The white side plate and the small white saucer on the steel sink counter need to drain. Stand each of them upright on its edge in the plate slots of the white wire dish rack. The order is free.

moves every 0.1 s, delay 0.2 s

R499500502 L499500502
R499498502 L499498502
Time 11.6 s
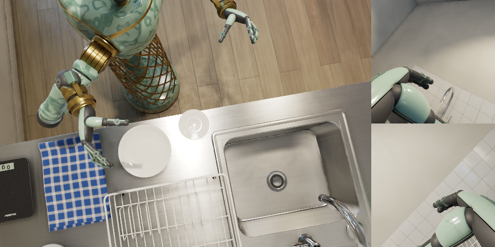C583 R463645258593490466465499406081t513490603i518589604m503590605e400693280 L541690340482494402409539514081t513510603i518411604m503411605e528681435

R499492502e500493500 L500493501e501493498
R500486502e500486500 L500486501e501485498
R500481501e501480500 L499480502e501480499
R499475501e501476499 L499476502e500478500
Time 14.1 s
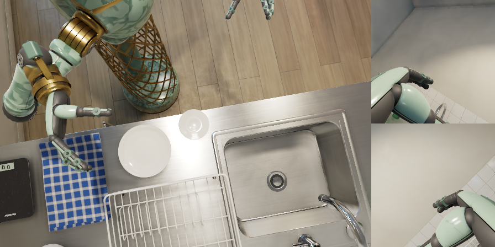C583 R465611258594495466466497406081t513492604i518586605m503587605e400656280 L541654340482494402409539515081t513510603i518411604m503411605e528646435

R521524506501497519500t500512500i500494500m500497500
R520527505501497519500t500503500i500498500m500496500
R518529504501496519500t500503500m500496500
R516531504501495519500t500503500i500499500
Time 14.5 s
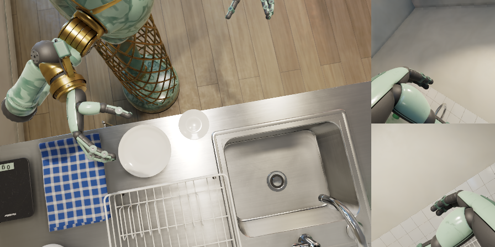C583 R473621260593520469470491405061t513504605i518576606m503580605e403652279 L541654340482494402409539515081t513510603i518411604m503411605e528646435

R516533504500495518500t501519498i500488499m500494499
R516534503500495518500t500499500i500500499m500498500
R516535503500494518500i500503500
R515537503500494518500
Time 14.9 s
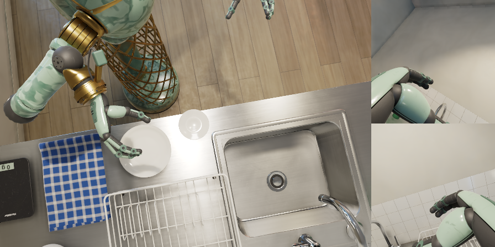C583 R481636262586545475480484403045t513514604i518569605m503574605e405651278 L541654340482494402409539515081t513510603i518411604m503411605e528646435

R515539503500494518500
R515541503500494518500
R515542504500494518500
R515544505500493518500e519497495
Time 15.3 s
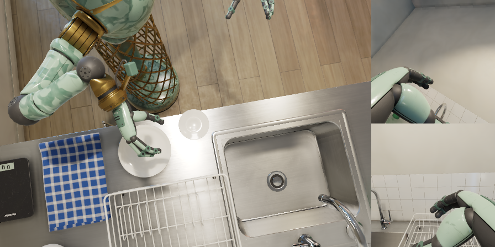C583 R487651262574565481492481402057t513505605i518575606m503575605e408651277 L541654340482494402409539515081t513510603i518411604m503411605e528646435

R515545506500493518500e522499494
R515546507500493517500
R515547507500493516500
R515547507500493516500
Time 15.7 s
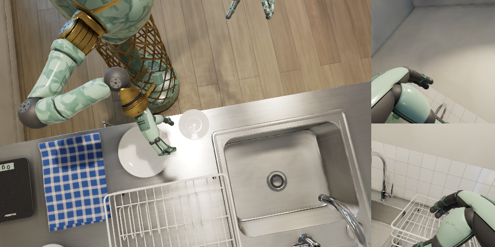C583 R494674264552584488508481402058t513504605i518575606m503575605e418649274 L541654340482494402409539515081t513510603i518411604m503411605e528646435

R515547508500494515500
R515547509500494514500
R515547511501494514500
R515547511501494513500e539512502
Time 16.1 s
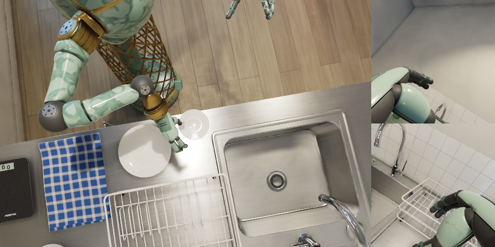C583 R500693267534594492521484403058t513504605i518575606m503575605e428649273 L541654340482494402409539515081t513510603i518411604m503411605e528646435

R515547511502495512500e538516504
R515547511502495512500e537518507
R515547511503494512500e536521510
R513545509504495511500
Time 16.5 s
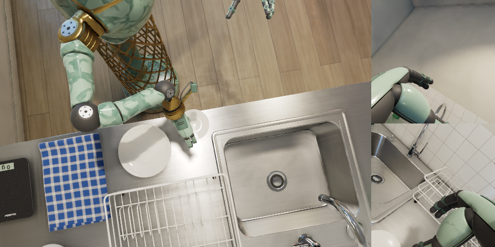C583 R508717272513599497532493406058t513504605i518575606m503575605e448655275 L541654341482494402409539515081t513510603i518411604m503411605e528646435

R509534502506497508500
R504522495508499504500
R500510495506500501500
R498503498502500500500
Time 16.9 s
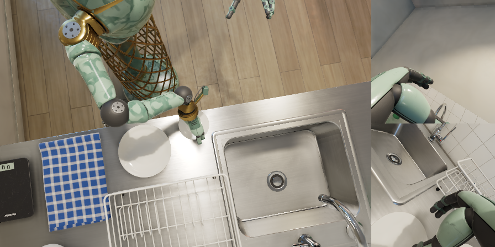C583 R513734274497600505538505408058t513504605i518575606m503575605e457663278 L542654341482494402409539514081t513510603i518411604m503411605e528646435

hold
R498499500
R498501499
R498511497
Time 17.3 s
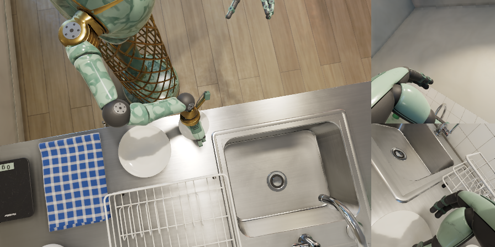C583 R513736273497600508538509408058t513504605i518575606m503575605e457663278 L541654341482494402409539515081t513510603i518411604m503411605e528646435

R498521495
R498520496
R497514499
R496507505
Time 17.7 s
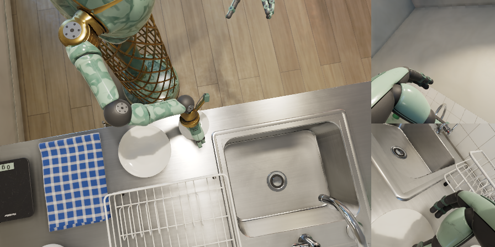C583 R513741272497600508538509408058t513504605i518575606m503575605e458666278 L541654341482494402409539515081t513510603i518411604m503411605e528646435

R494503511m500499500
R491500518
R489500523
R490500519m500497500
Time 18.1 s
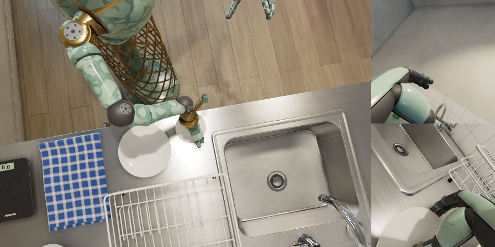C583 R512745273497600508538508408059t513504605i518575606m503577605e458668279 L541654340482494402409539515081t513510603i518411604m503411605e528646435

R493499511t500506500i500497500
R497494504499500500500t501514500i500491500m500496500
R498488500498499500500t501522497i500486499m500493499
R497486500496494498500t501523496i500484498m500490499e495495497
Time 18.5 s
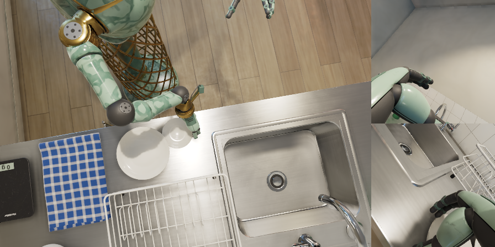C583 R509744281497600508538508408055t513507605i518573606m504574605e458667279 L541654341482494402409539515081t513510603i518411604m503411605e528646435

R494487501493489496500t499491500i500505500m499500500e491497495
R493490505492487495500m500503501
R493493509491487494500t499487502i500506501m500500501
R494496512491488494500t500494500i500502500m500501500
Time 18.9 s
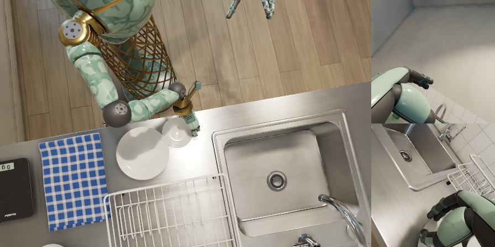C583 R508739281500600501546501411027t513525603i518561605m504567605e456665277 L541654341482494402409539515081t513510603i518411604m503411605e528646435

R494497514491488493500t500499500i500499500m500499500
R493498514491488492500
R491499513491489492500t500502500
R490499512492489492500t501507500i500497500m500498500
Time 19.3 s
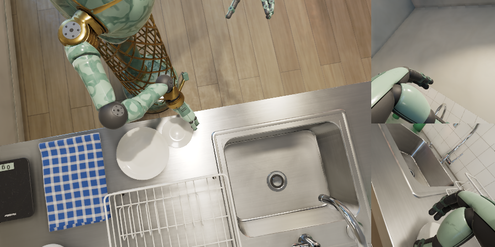C583 R506736286512598487563482425047t512510605i518569606m503569605e454666277 L541654341482494402409539515081t513510603i518411604m503411605e528646435

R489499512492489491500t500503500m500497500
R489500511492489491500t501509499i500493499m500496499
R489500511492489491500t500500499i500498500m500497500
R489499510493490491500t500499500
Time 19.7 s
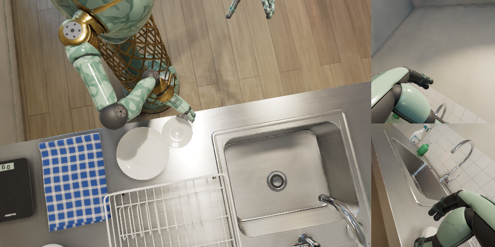C583 R502736291528593477571464439040t513514605i518566606m504567605e454670277 L541654341482494402409539515081t513510603i518411604m503411605e528646435

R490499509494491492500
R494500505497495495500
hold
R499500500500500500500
